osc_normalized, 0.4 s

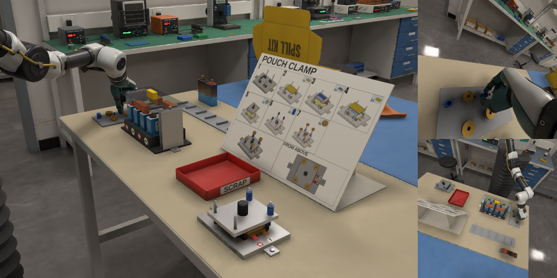R 656 -65 27, 0 0 -100, 88 48 0, 4, tips 15 32 124, 16 59 126, 6 44 74, -10 40 66, -21 39 60. Base. Camera -400 -1070 514, 79 47 -40, 51 -86 -1

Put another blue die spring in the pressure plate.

[0.002, 0.000, 0.020, 0.000, 0.000, 0.000, 1.00, 0.000, 0.037, -0.010, 0.004, -0.029, -0.014, 0.001, 0.004, -0.016, 0.000, -0.001, -0.017, -0.002, 0.001, -0.019, 0.000, 0.000, 0.000]
